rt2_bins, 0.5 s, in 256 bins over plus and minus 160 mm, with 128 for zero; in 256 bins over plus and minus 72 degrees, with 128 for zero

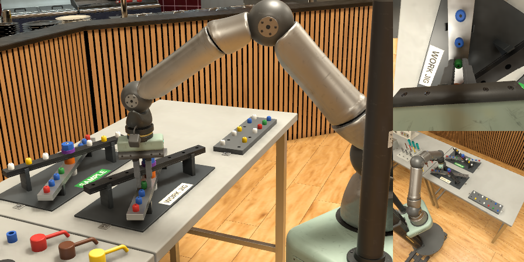R 451 373 860, 0 0 -100, 54 84 0, 15. Base. Camera -646 965 1422, 78 -54 -33, -58 -81 -4

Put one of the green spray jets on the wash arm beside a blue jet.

0 128 128 127 128 128 128 186 128 128 128
